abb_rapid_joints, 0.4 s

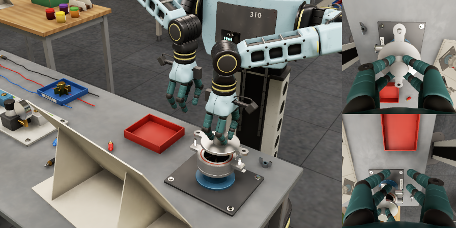R joints 129 23 -123 110 -59 67 77, 409 -60 173, 0 0 -100, -99 14 0, 33, tips 18 -25 131, 19 24 131, -19 24 131, -19 -24 131. L joints 110 27 -110 94 -73 79 54, 485 86 152, 0 0 -100, 99 -14 0, 13, tips 19 14 129, 19 -15 130, -19 -14 129, -19 14 129. Torso joints 679. Base. Camera 1302 406 756, -74 -42 -52, -49 87 -1
T_ROB_R: MoveAbsJ [129.1,22.7,-122.5,109.5,-58.7,66.5,77.5], vmax, fine, tool0;
T_ROB_R: g_MoveTo 32.8;
T_ROB_R: Set_thumb [18.3,-24.8,130.9];
T_ROB_R: Set_index [18.6,24.2,131.0];
T_ROB_R: Set_middle [-18.6,24.0,130.7];
T_ROB_R: Set_ring [-18.6,-24.0,130.7];
T_ROB_L: MoveAbsJ [109.7,27.2,-109.8,93.7,-73.3,78.8,54.0], vmax, fine, tool0;
T_ROB_L: g_MoveTo 12.9;
T_ROB_L: Set_thumb [19.4,14.3,128.7];
T_ROB_L: Set_index [18.6,-14.9,129.6];
T_ROB_L: Set_middle [-18.6,-14.1,129.4];
T_ROB_L: Set_ring [-18.6,14.2,129.3];
Set_torso [679.3];
Set_base [0.0,0.0,0.0];

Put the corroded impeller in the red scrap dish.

T_ROB_R: MoveAbsJ [126.0,17.6,-120.9,102.7,-57.5,65.4,76.6], vmax, fine, tool0;
T_ROB_R: g_MoveTo 33.0;
T_ROB_R: Set_thumb [18.3,-24.9,130.8];
T_ROB_R: Set_index [18.6,24.8,130.4];
T_ROB_R: Set_middle [-18.6,24.2,130.6];
T_ROB_R: Set_ring [-18.6,-24.1,130.6];
T_ROB_L: MoveAbsJ [116.7,49.7,-110.9,113.6,-74.7,83.3,52.1], vmax, fine, tool0;
T_ROB_L: g_MoveTo 0.0;
T_ROB_L: Set_thumb [18.4,-8.7,116.7];
T_ROB_L: Set_index [19.6,23.0,103.6];
T_ROB_L: Set_middle [-17.6,21.8,104.4];
T_ROB_L: Set_ring [-17.6,-21.8,104.3];
Set_base [-0.1,-0.1,0.0];
